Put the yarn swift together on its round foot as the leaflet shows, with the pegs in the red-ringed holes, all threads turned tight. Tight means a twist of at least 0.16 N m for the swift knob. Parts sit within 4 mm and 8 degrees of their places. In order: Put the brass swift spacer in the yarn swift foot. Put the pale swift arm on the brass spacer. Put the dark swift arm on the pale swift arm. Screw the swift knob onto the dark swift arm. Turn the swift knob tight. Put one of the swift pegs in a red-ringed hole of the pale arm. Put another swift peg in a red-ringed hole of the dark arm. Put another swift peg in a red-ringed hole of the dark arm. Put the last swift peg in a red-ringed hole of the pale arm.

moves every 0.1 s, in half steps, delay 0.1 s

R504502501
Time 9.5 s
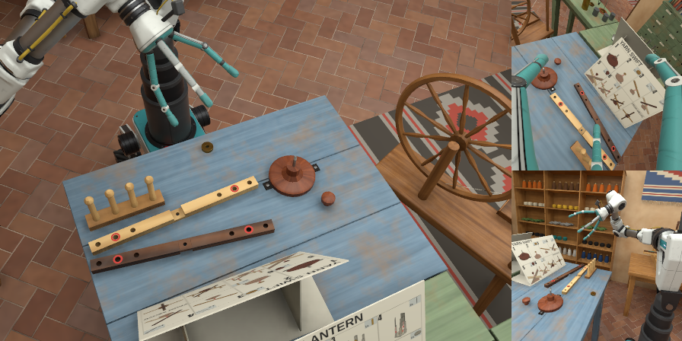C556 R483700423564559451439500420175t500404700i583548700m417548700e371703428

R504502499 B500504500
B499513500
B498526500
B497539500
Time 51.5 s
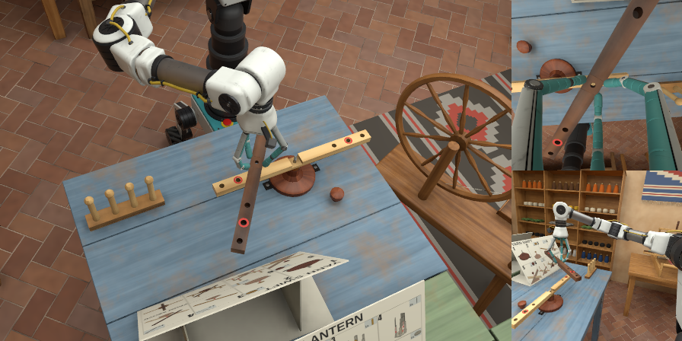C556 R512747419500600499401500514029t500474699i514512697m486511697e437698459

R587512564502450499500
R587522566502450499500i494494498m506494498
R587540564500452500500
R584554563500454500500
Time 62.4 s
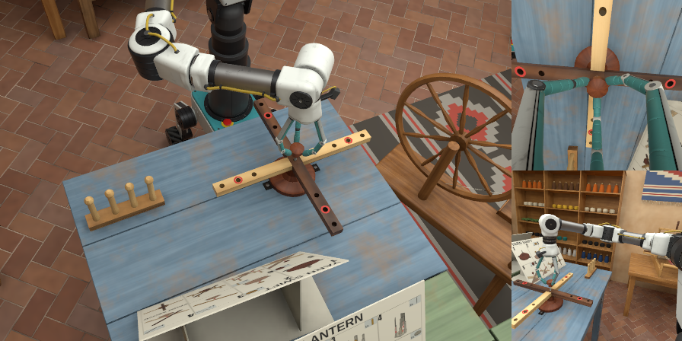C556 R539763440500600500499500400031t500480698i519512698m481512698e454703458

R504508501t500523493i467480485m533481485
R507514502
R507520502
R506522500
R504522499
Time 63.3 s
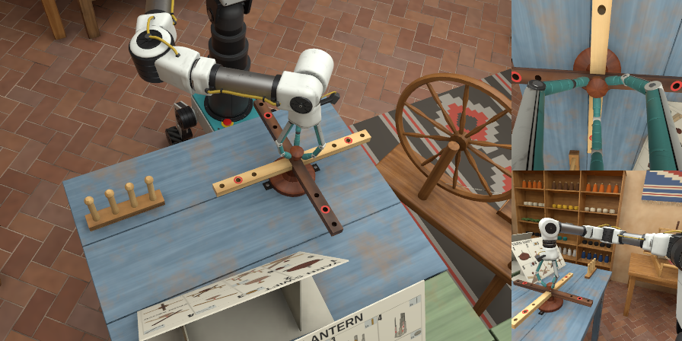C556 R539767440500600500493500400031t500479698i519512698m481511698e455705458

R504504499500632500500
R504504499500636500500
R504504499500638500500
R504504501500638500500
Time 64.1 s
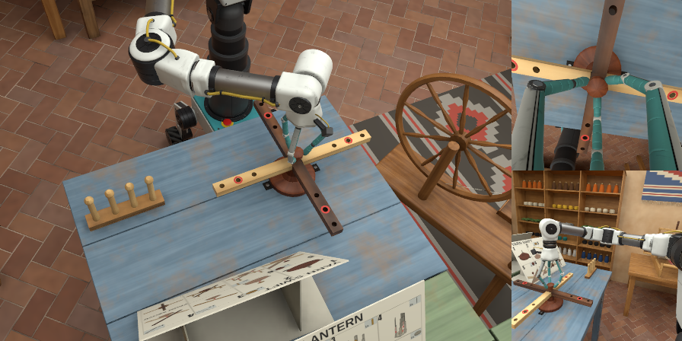C556 R539768440500600500400500499031t500479698i520511698m482512698e454707458

R503504501500638500500
R503504501500638500500i466482485
R503504501502638499500
R504504499502638499500i465483485m531481486
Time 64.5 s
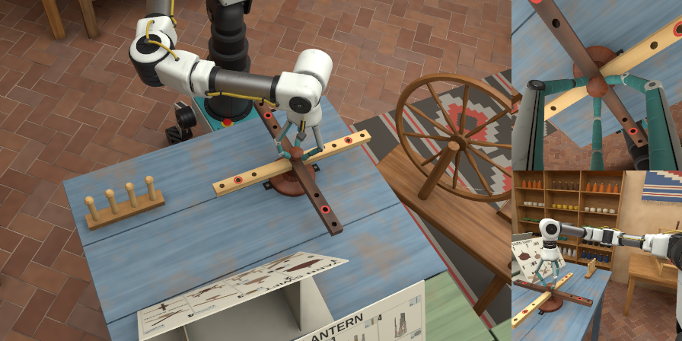C556 R539768440500600499429501570031t500479698i520510698m482511698e454708458

R504504499502638499500
R504504501501638502500e489496499
R504504501501638502500
R504504501501638502500
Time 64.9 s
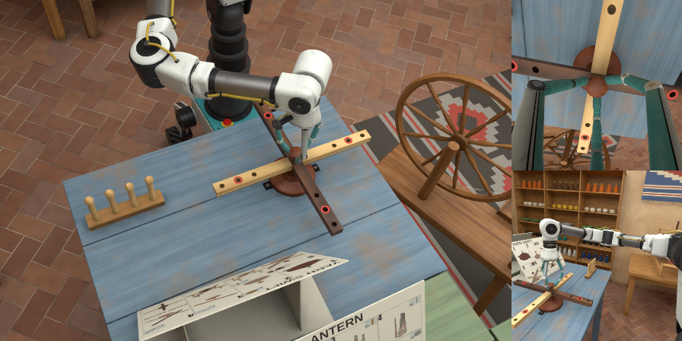C556 R539768440500600500500500600031t500478698i519510698m482511698e455710458

R504504501500638500500
R504504501500638500500
R504504501500638500500
R504504501500638500500
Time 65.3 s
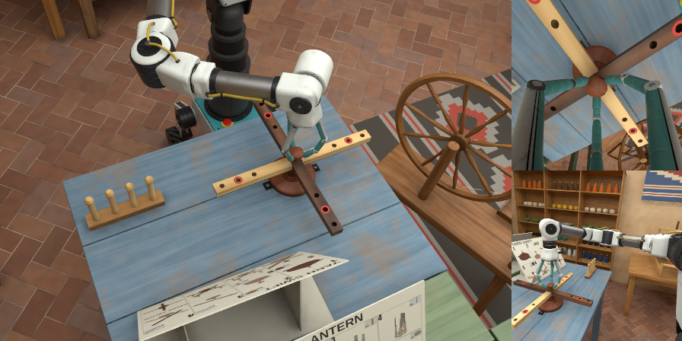C556 R539768440500600500571500571031t500478698i519510698m481511698e455710458

R504504501500630500500
R504504501500594500500
hold
hold
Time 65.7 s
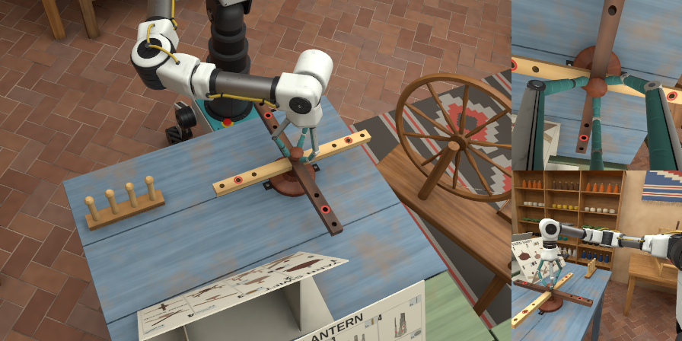C556 R539768440500600500600500506031t500478698i519511698m481510698e455711458

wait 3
Rt500513496i483491494m517490494
Rt500501500i500500501m500500501
Rt500499500i501500500m499500500
R504504499500500500500t500499500i501501500m499501500
Rt500499499i502501499m499501499
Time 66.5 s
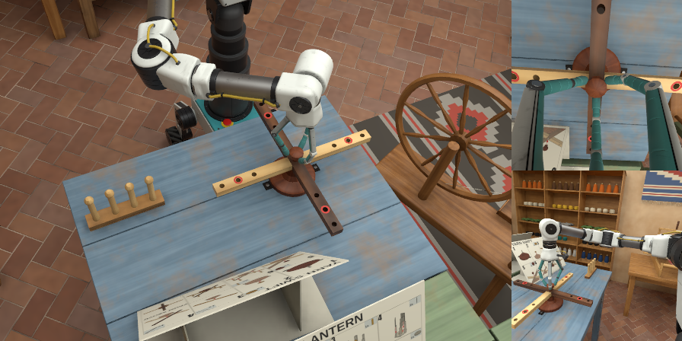C556 R539768440500600500600500497034t500476699i520511699m479511699e455711458

Rt500498500i502502500m499501500
Rt500498500i503502500m498502500
Rt500498500m499501500
R502502499500474500500m498501500
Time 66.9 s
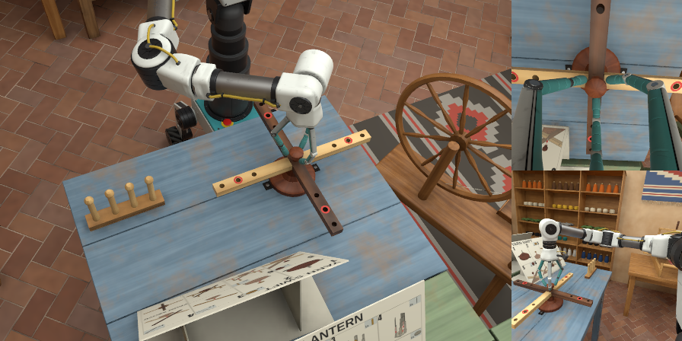C556 R539768440500600500600500497039t500474699i522513698m477512699e455711458

R502502499500430500500t500499501i502501501m498501501
R502502499500388500500t500499501
R502504499500366500500t500499501i502501501m499501501
R504504499500358500500t500499500m500501500
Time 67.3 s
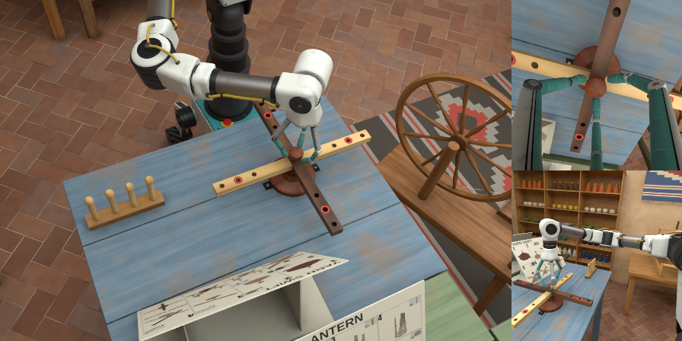C556 R539768440500600500596500527044t500472699i524514699m475514700e455711458

R504504499501354502500
R504504499501354502500
R504504499500354500500
R504504499500354500500
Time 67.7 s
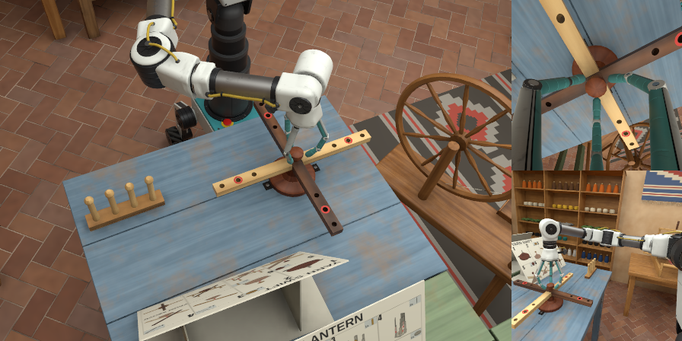C556 R539768440500600500545500589046t500471699i525515700m475515700e455710458

R501502497500354500500
R502502499500354500500
R504502499500354500500
R502502499500354500500
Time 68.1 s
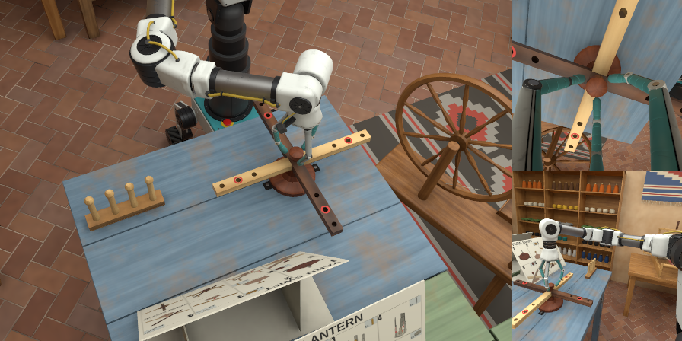C556 R539768440500600500465500593046t500471699i525515700m475515700e455709458

R504504499500352500500
R502504499500352500500
R504504499500354500500
R504502499500354500500
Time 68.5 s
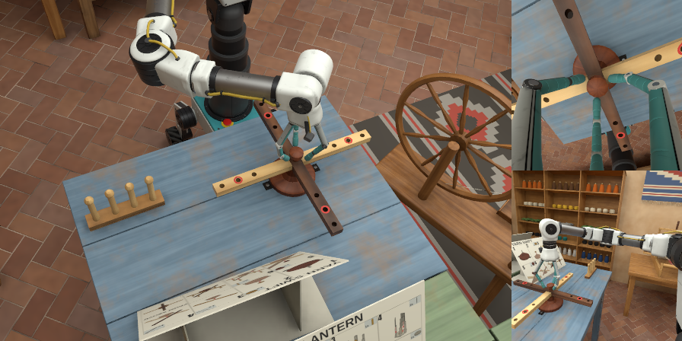C556 R539768440500600500407500536046t500471699i525515700m475515700e455708458

R504502499500354500500
R504502499500354500500
R501504497500354500500
R501504497500354500500
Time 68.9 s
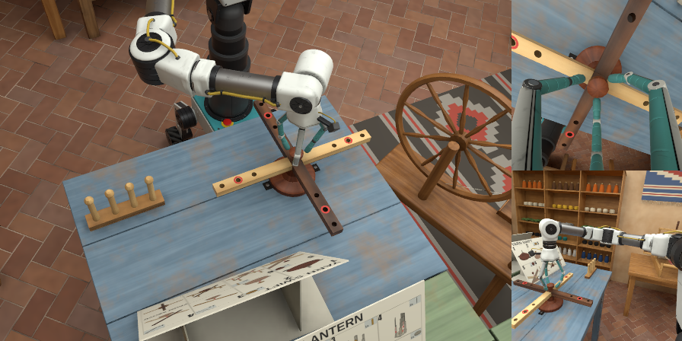C556 R539768440500600500411500455046t500471699i525515700m475515700e454707458

R502504499500354500500
R504502499500354500500
R504502499500354500500
R504502499501378502500
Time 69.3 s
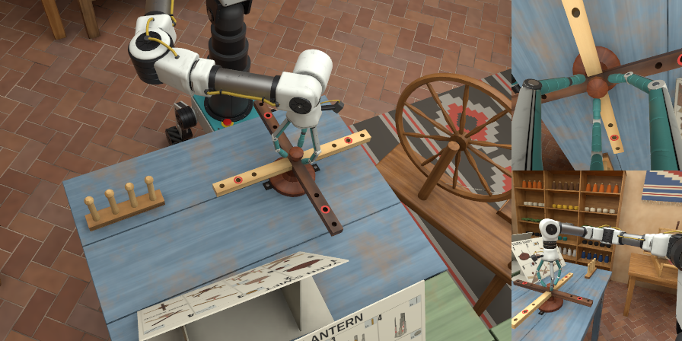C556 R539768440500600500474500404046t500471699i525515700m475515700e454706458

R502504499501422502500
hold
hold
Rt500505500i495497500m505497500
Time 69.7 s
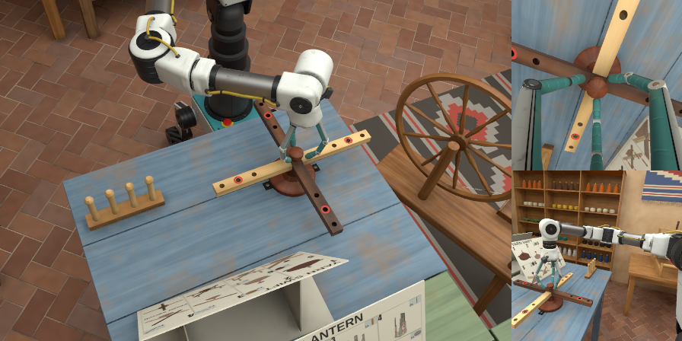C556 R539768440500600500527500404046t500471699i525515700m475515700e454706458

Rt500511500i490494500m510494500
Rt500504499i495497499m506497499
Rt500509497i486492495m515491495
Rt500517494i477487490m525486490
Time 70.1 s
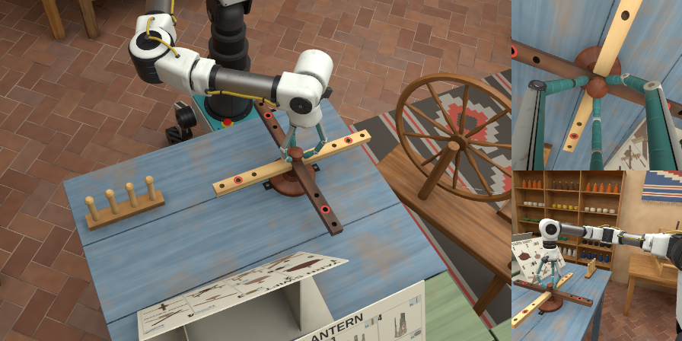C556 R539768440500600500528500404035t500477699i521512700m479512700e454706458

R504502499m524487490
Ri477488491
Rt500516495m525487490
Ri476488491m526486490
Rt500517494
Ri475487490m527486489
Rt500518494i474487490m528486489
Ri473487489m529485488
Rt500519494i473486489
R504500499i472486489m530485488
Rt500520493i471486488m531484487
hold
Rt500521493i470485487m532484486
Ri469485487m533483486
Rt500522492m534483485
Ri468484486
R504500499500508500500
R504500499500546500500
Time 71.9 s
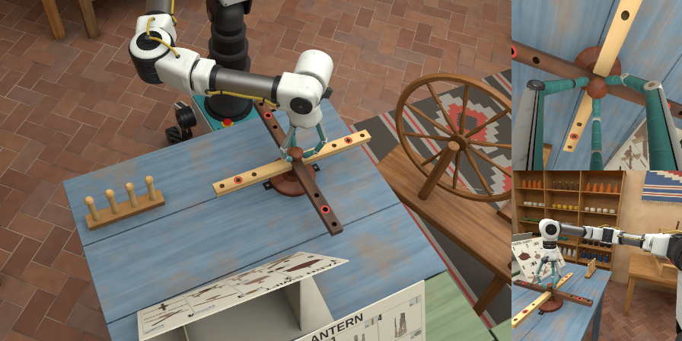C556 R539768440500600500528500404032t500479698i519510699m479511699e454706458

R504500499500590500500
R504500499500624500500
R504500499500638500500i467486486m533481485
R504500499500642500500
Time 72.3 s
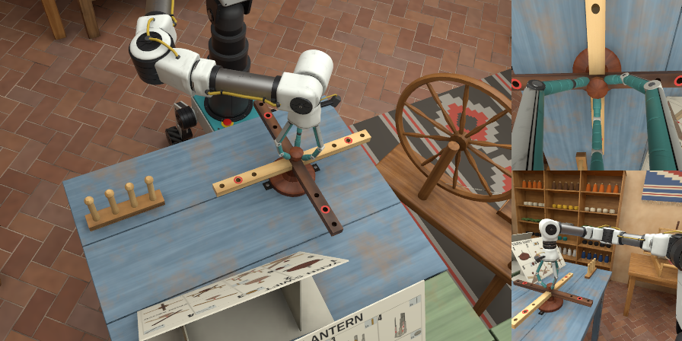C556 R539768440500600500479500402031t500479698i520510699m480512699e454706458

R504500499500642500500e487496500
R502500499500644500500
R502500499500644500500t500521493i466486486
R502500499500644500500
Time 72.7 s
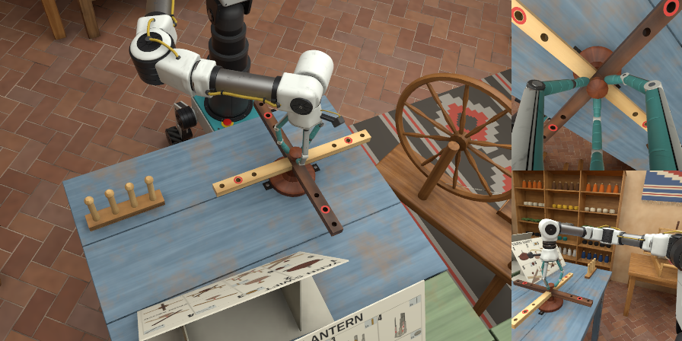C556 R539768440500600500414500448031t500480697i520510699m480512699e455707458

R503500501500644500500
R503500501500644500500i465487486
R503500501500644500500
R503500501500644500500
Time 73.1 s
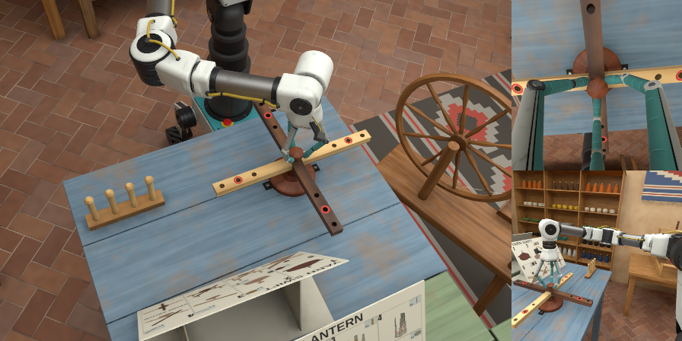C556 R539768440500600500404500528031t500479698i520510699m480512699e455707458

R503500503500644500500
R503500503500642500500
R503500503500642500500i464488485m533480485
R503500503500642500500
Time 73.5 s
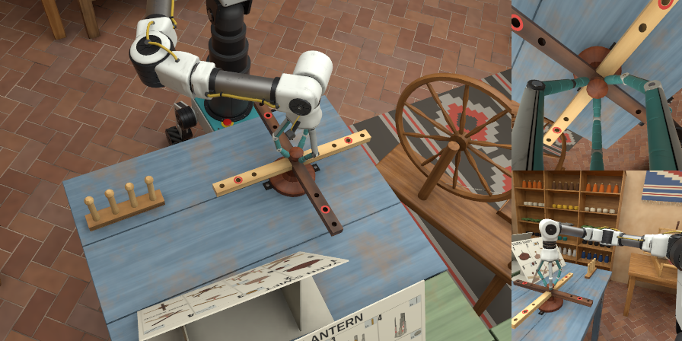C556 R539768440500600500455500589031t500479698i520510699m480512699e455709458

R505500503500644500500
R506500504500644500500
R508500504500644500500
R507500502500644500500
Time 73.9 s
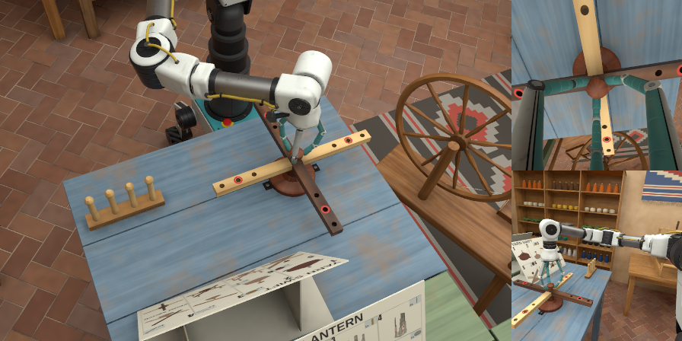C556 R539768440500600500535500594031t500479698i519510699m480511699e455710458

R507500502500644500500
R507500502500644500500
R507500502500636500500e492500501
R506500500500598500500
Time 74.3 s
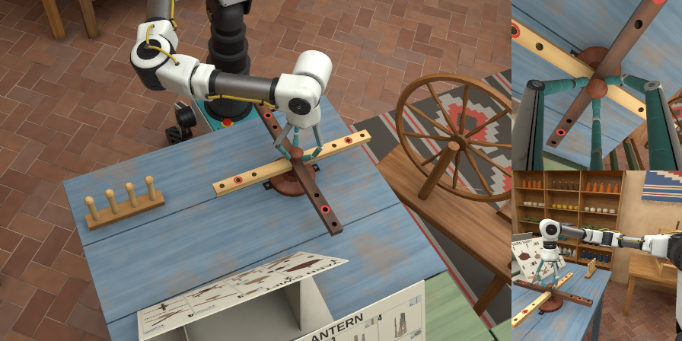C556 R539768440500600500592500539031t500479698i519510698m480511699e455711458

Ri465489486m534482485
hold
hold
hold
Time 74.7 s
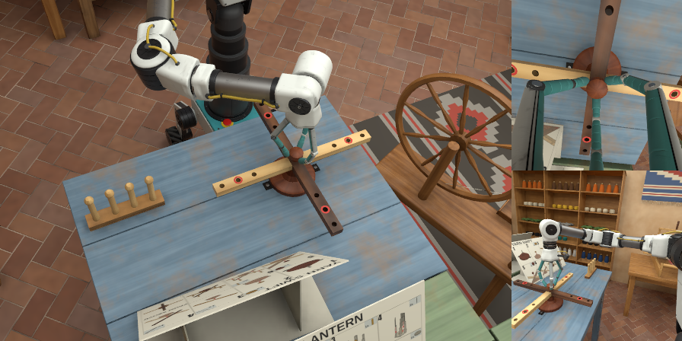C556 R539768440500600500600500507031t500479698i519511698m479511699e455711458

R506500500500500500500t500521493m535483484
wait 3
Rt500511497i482494494m518491494
Rt500499500i500500501m500500501
Ri501501500m499500500
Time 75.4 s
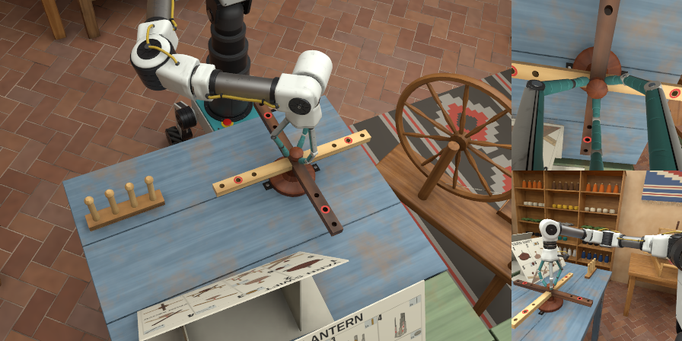C556 R539768440500600500600500506032t500478698i519511699m479511699e455711458

R506500498t500499500i501501500m499501500
Rt500500499i501502499m499501499
R504502499t500499500i502502500m499502500
Rm498501500
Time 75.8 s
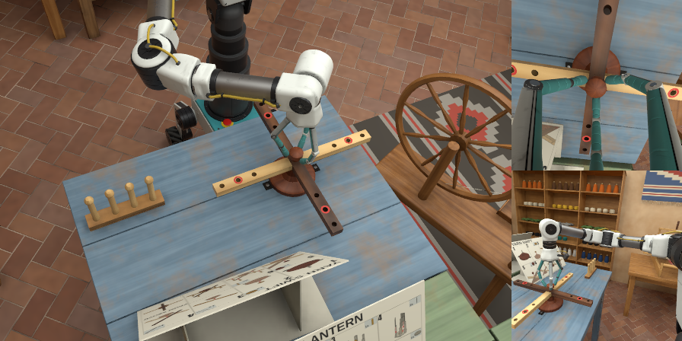C556 R539768440500600500600500506038t500475698i521512699m477512699e455711458

Rm499501500
R504504499500476500500t500500499
R503504497500432500500
R501502497500390500500
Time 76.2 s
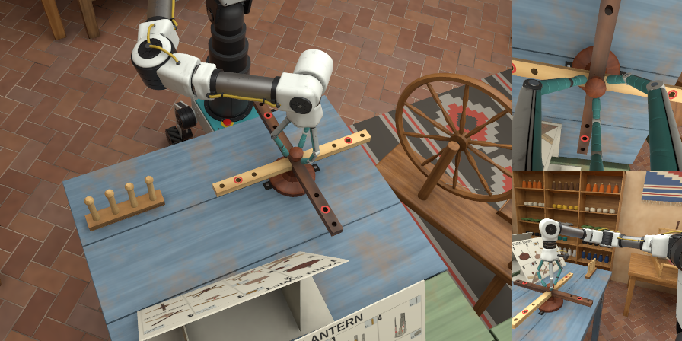C556 R539768440500600500599500513041t500474698i522513699m476513699e455711458

R501502497500366500500
R502502499500358500500
R504504501500354500500
R504504499500354500500t500500501i502501500m499501500
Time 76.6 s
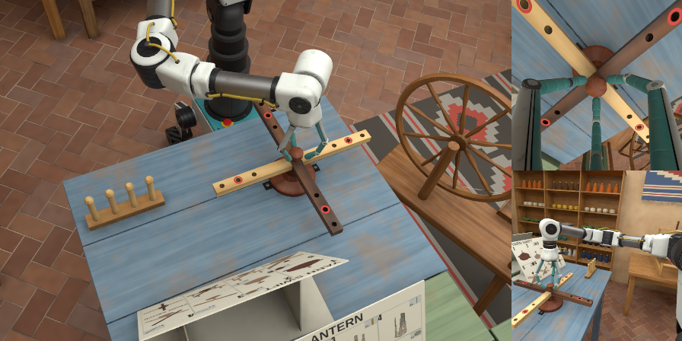C556 R539768440500600500565500576041t500474697i522513699m476513699e455710458

R504504499500354500500t500499501
R502504499500356500500t500499501i502501500
R502502499500356500500t500498501
R502502499500356500500
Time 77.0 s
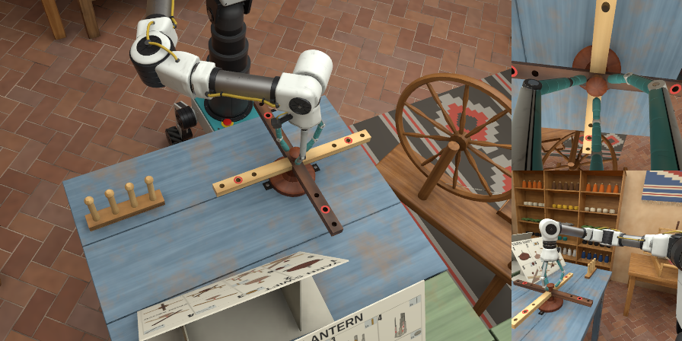C556 R539768440500600500487500599044t500473699i524514699m475514699e455709458

R504502499500354500500i501500500
R504502499500354500500t500499500
R504504499500354500500
R504504499500356500500
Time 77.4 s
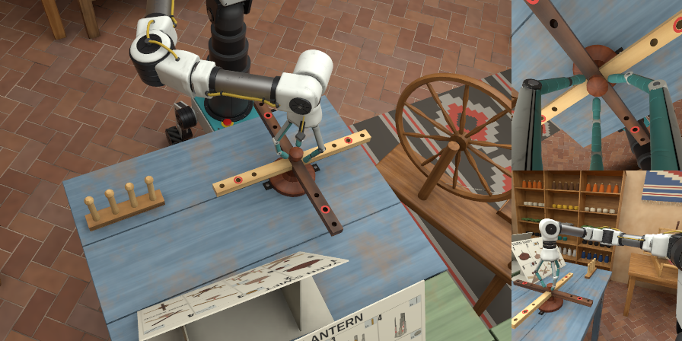C556 R539768440500600500418500557045t500471699i525514699m475514699e455708458

R502504499500356500500
R502502499500356500500
R501502497500354500500
R503502497500354500500
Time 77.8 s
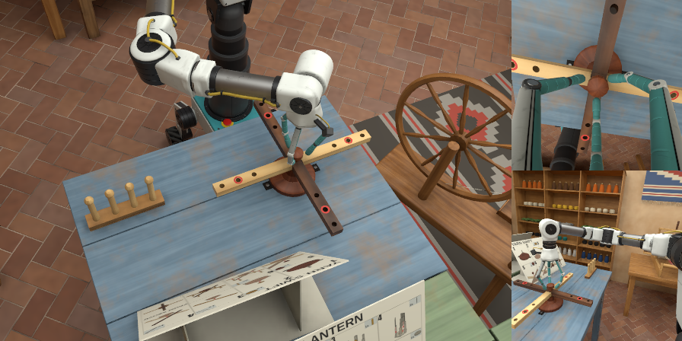C556 R539768441500600500402500479046t500471699i525514699m475514699e455707458

R504504499500354500500
R504504499500356500500
R504502499500356500500
R504502499500356500500
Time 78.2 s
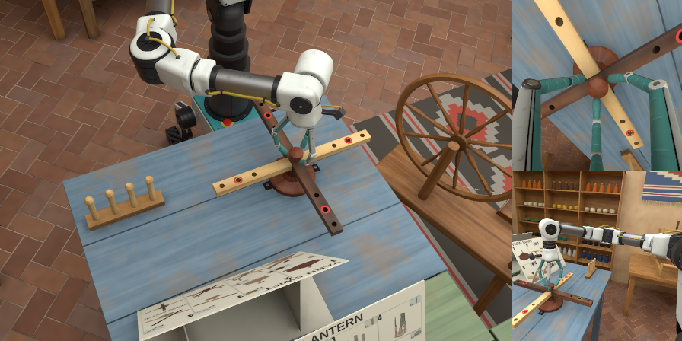C556 R539768440500600500450500413046t500471699i525514699m475514699e455707458

R502502499500354500500
R502504499500380500500
R502504499500424500500
hold
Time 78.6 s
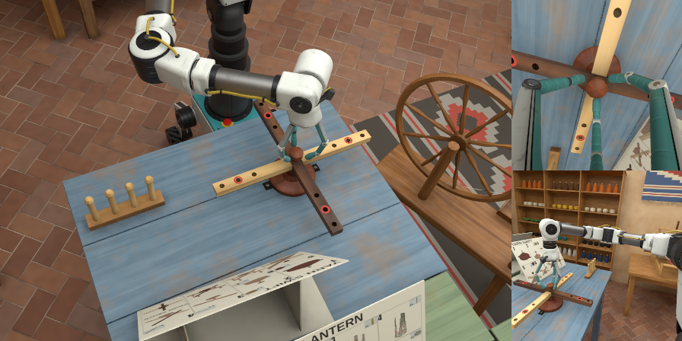C556 R539768440500600500524500403046t500471699i525514699m475514699e454706458

R504502499
Rt500505500i496498500m505498500
Rt500510500i491495500m510495500
Rt500501500i499500500m501499500
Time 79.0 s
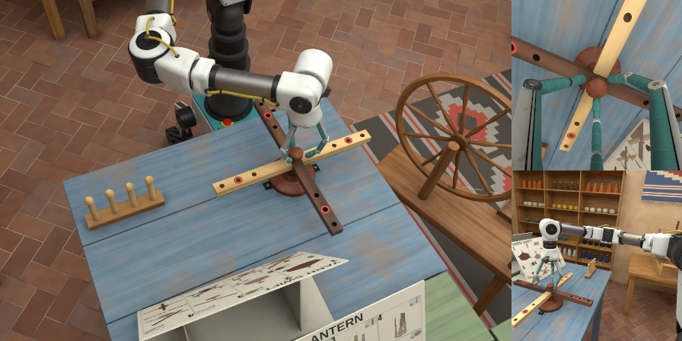C556 R539768440500600500532500405040t500474699i523513699m477513699e454706458

Rt500504498i493496498m509495497
Rt500512496i483491494m519489493
Rt500514496i482490494m520488493
Rt500515495i480489492m523487491
hold
Rt500514496
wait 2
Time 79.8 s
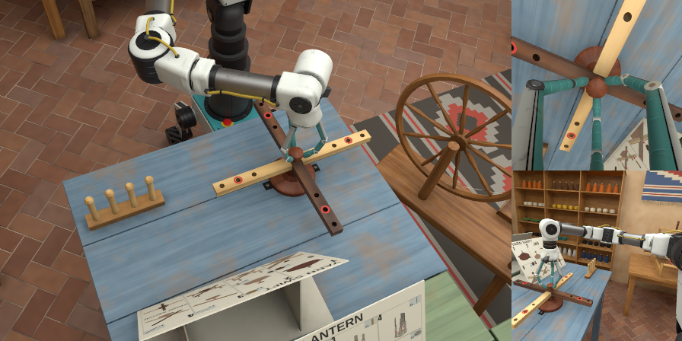C556 R539768440500600500532500405031t500479698i518511698m480512699e454706458

R504502499502544499500
R504502499502590499500
R504502499500628500500
R504502499501640502500t500516495i477487491m526484490
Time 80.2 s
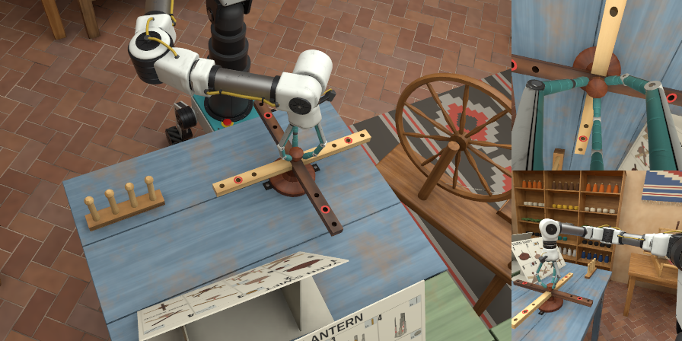C556 R539768440500600500504500400031t500479698i519511698m480512699e454706458

R504502501501642502500t500514496i480489493m522486492
R503502501500644500500t500515496i478488492m524485491e487496500
R503502501500644500500t500518495i474487490m527483489
R503502501500644500500t500520493i470485487m530480486
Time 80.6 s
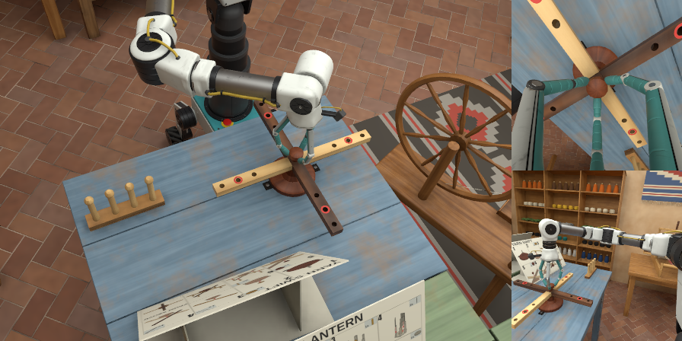C556 R539768440500600500430500429031t500479698i519511698m481513699e455707458

R504504501500644500500t500521492i468484486m530479485
R504504501500644500500m530479486
R503502501500644500500t500521493
R503502501500644500500
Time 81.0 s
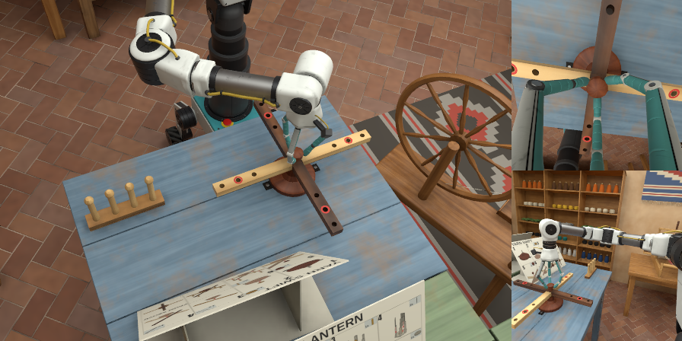C556 R539768440500600500400500503031t500479697i519510698m481512698e455707458

R504502501500644500500
R504502501500644500500
R505502503500642500500
R505502503500642500500
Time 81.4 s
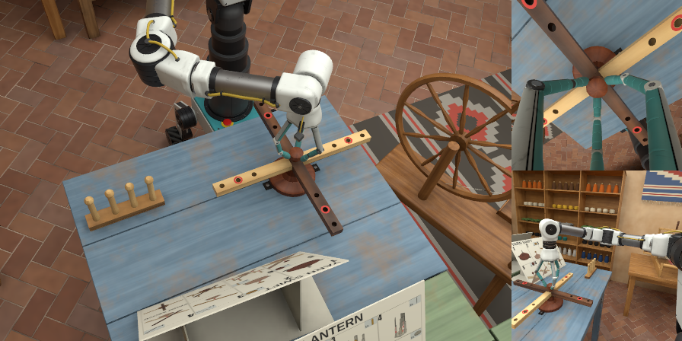C556 R539768440500600500434500575031t500479697i519510698m481512698e455708458

R505502503500644500500i467486486
R504502501500644500500
R504502501500644500500
R504502501500644500500
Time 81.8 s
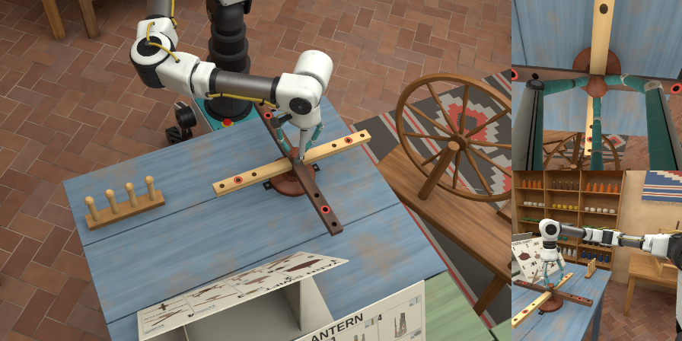C556 R539768440500600500510500599031t500478698i519510698m481511699e455709458

R506502500500644500500
R506502500500644500500e487502500
R506502500500644500500
R504502501500636500500
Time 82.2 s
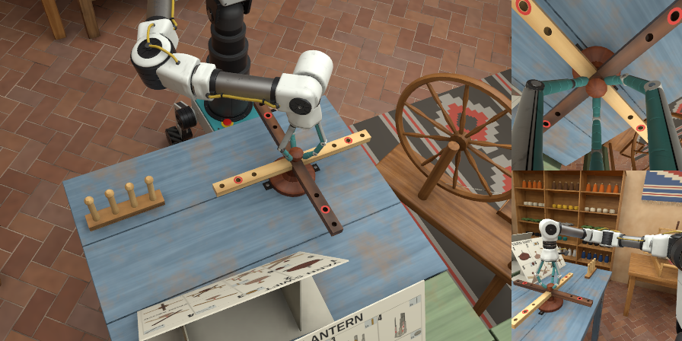C556 R539768440500600500580500560031t500478698i518510698m481511699e455711458

R504502501500598500500
R504502501500554500500
Ri470486487m531482486
hold
